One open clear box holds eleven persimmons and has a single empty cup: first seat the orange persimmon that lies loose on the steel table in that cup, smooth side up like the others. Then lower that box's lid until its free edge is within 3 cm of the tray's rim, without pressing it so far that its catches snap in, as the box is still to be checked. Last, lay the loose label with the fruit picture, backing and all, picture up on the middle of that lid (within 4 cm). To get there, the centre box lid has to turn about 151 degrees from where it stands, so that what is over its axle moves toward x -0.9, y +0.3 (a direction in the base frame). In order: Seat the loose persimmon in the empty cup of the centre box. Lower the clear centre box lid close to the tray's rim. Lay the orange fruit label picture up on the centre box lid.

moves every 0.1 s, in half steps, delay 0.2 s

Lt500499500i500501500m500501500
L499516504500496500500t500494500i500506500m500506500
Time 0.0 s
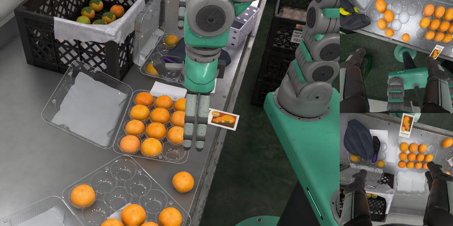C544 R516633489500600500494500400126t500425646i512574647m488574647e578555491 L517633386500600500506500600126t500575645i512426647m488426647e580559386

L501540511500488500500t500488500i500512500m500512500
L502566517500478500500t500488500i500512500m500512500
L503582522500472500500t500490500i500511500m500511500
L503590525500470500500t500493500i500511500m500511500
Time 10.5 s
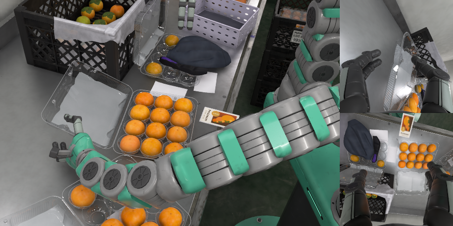C544 R516633489500600500494500400126t500425646i512574647m488574647e578555491 L437696429444524579529416546066t500542645i512459646m488459647e527643367

L506508558499502502500e485490526
L509506557496502505500e490490530
L514490541491506511500
L517470518485510519500
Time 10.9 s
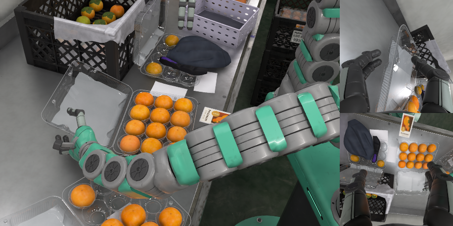C544 R516633489500600500494500400126t500425646i512574647m488574647e578555491 L437697438444524579530417546066t500542645i512459646m488459647e526642370

L516458505482514524500
R500500500 L519456502479516527500
L520460500481516528500
L523464500481516528500
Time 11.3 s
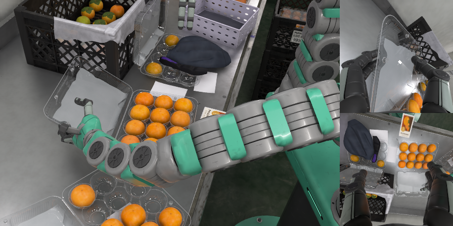C544 R516633489500600500494500400126t500425646i512574647m488574647e578555491 L441691442447525581544427552066t500542645i512459646m488459647e527637372

L523468500478516529500
L526470500478516529500
L527474498479514527500
L529474495479514527500
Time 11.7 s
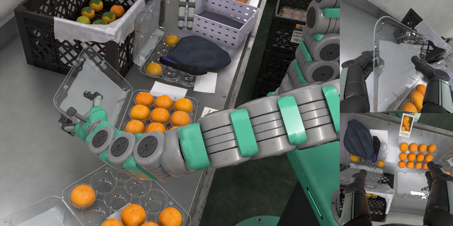C544 R516633489500600500494500400126t500425646i512574647m488574647e578555491 L445684442450527582564448556066t500542645i512459646m488459647e530631369

L529474495478514529500
L530476493478514529500
L533478493476514527500
L539476492476516527500
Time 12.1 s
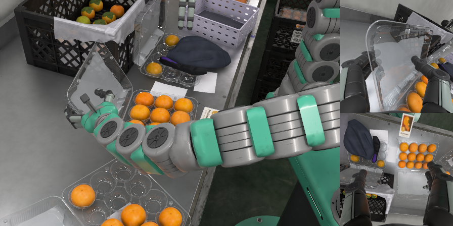C544 R516633489500600500494500400126t500425646i512574647m488574647e578555491 L452678442452531582578471556066t500542645i512459646m488459647e535625365

L542478492476516527500
L541482486478514526500
L544482486478514526500
L551484486475516526500
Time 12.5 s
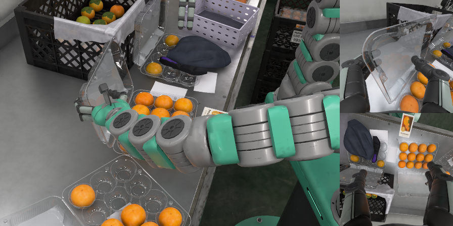C544 R516633489500600500494500400126t500425646i512574647m488574647e578555491 L460674440454535581586497551066t500542645i512459646m488459647e541618361

L555488487473516525500
L553488483473514525500
L559490482473512522500
L561496479471512521500
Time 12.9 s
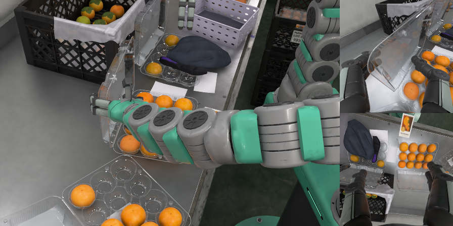C544 R516633489500600500494500400126t500425646i512574647m488574647e578555491 L469671437454540579589519542066t500542645i512459646m488459647e549612356

L564502479470514520500
L564504479469514517500
L567510478467514513500
L567514476466514512500
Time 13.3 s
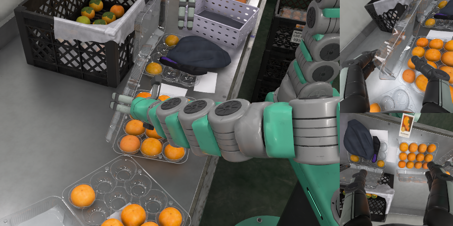C544 R516633489500600500494500400126t500425646i512574647m488574647e578555491 L484670433453550573586543526066t500542645i512459646m488459647e560604352

L572524475465514509500
L574536476465516503500
L570544475464516498500
L566548477466516494500
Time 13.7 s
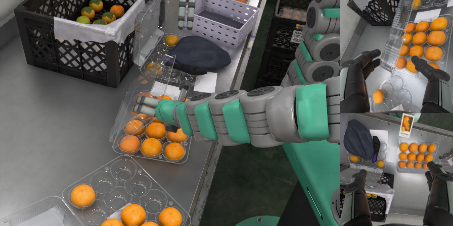C544 R516633489500600500494500400126t500425646i512574647m488574647e578555491 L499675428455562564584554506066t500542645i512459646m488459647e571595354

L553548480472514491500
L544546486476512489500
L536544490477510487500
L530542493479508489500
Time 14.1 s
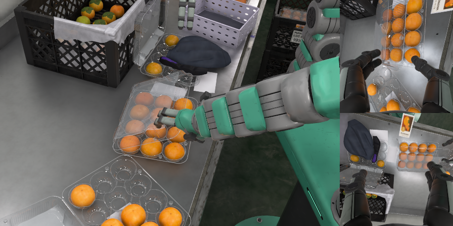C544 R516633489500600500494500400126t500425646i512574647m488574647e578555491 L512685424463576553585551486066t500542645i512459646m488459647e577588362

L524536496483506489500
L518530496486504492500
L512524497488502493500
L510522497490502493500
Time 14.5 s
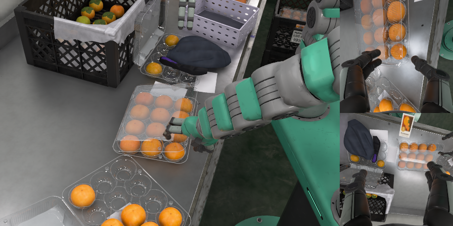C544 R516633489500600500494500400126t500425646i512574647m488574647e578555491 L518693422472585544587542475066t500542645i512459646m488459647e575586372

L508520496492502494500
L507516498492502494500
L504510501
L502504501
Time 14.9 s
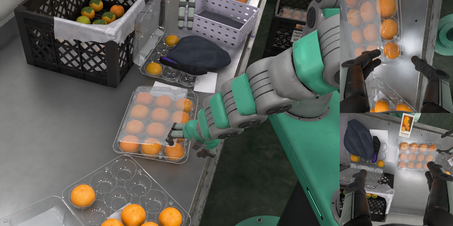C544 R516633489500600500494500400126t500425646i512574647m488574647e578555491 L520697421477589539589536471067t500542645i512459646m488458647e573586378

Lm500502500
hold
hold
Lm500499500e500502490
Lm500499500e499504482
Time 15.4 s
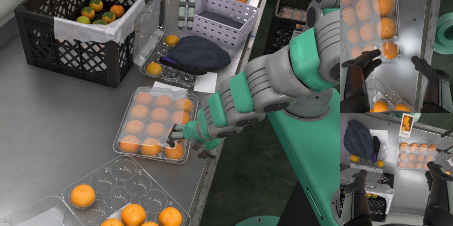C544 R516633489500600500494500400126t500425646i512574647m488574647e578555491 L521698421478590538589534470066t500542645i512459646m488459647e572586380

Le497506478
Le497506478
Le497508478
Lt500499500m500501500e499508479
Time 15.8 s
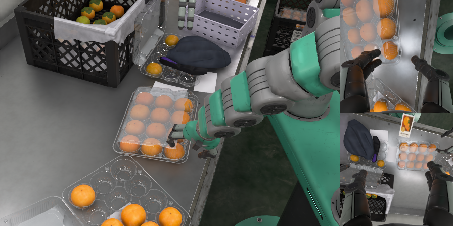C544 R516633489500600500494500400126t500425646i512574647m488574647e578555491 L521698422478590538589534470066t500542645i512459646m488459647e572587377

L503488500i500501500
L510470497t500495500i500504500m500504500
L524460508499500502500t500497500i500503500m500503500
L540462523494498501500t500497500
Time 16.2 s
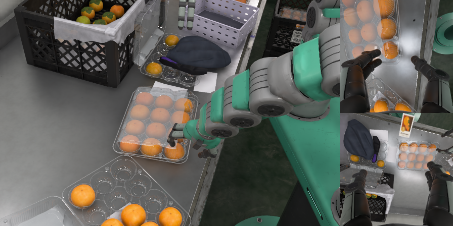C544 R516633489500600500494500400126t500425646i512574647m488574647e578555491 L521697421478590538589534470065t500541645i512459646m488459647e572587373

L557476544490496503500t500493499i500506499m500506499
L568494563488494503500t500501500i500501500m500501500
L572510573486494505500t500502500
L569512574485494506500
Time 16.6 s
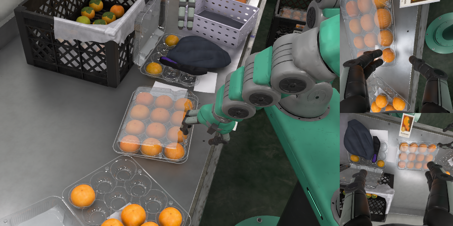C544 R516633489500600500494500400126t500425646i512574647m488574647e578555491 L530690428475591533589535471054t500535645i512464646m488464646e583580381

L569512571486494505500
L569512568486494505500
L567512570488496506500
L566512571488496506500
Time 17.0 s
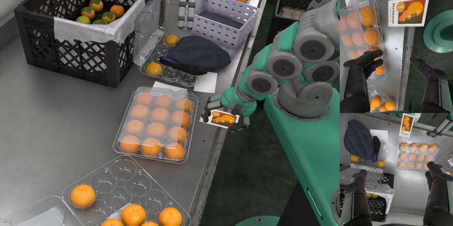C544 R516633489500600500494500400126t500425646i512574647m488574647e578555491 L545693443470593521589535471059t500538645i512463646m488463647e598578407

L565518570488494503500
L561530565488494503500
L551544555490496503500
L532558537493498502500e514540561
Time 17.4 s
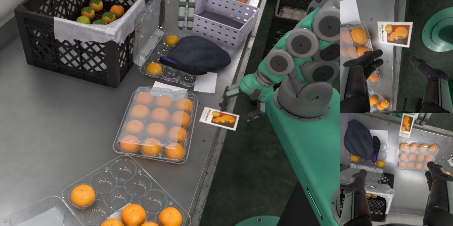C544 R516633489500600500494500400126t500425646i512574647m488574647e578555491 L558696458466593511589536471059t500538645i512463646m488463647e616582430

L513562520
L504552508
L499536502
L499518502
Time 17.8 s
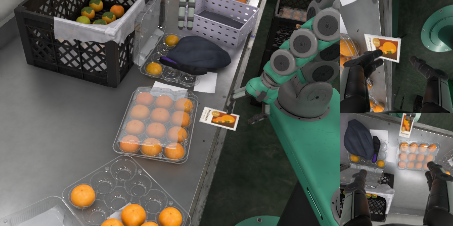C544 R516633489500600500494500400126t500425646i512574647m488574647e578555491 L564708465464593505589536471059t500538645i512463646m488463647e622590445

L500506500
hold
hold
Lt500493500i500492500m500492500
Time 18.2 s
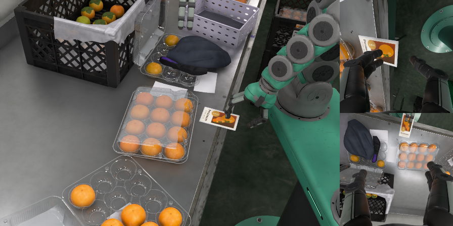C544 R516633489500600500494500400126t500425646i512574647m488574647e578555491 L564711465464593506589536471059t500538645i512463646m488463647e620593447

Lt500494501
Lt500494501i500492500m500492500
Lt500494501i500492500m500492500
Lt500493500i500492499m500492499
Lt500493500i500492500m500492500
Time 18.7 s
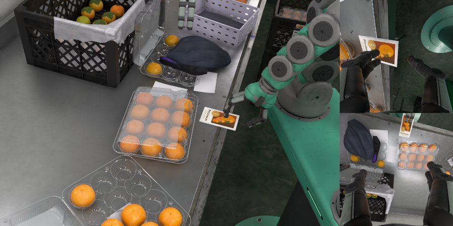C544 R516633489500600500494500400126t500425646i512574647m488574647e578555491 L564711465464593506589536471060t500533646i512455647m488456647e620593447

Lt500492500i500494500m500494500
Lt500493499i500496500m500495500
Lt500494499i500496500m500496500
hold
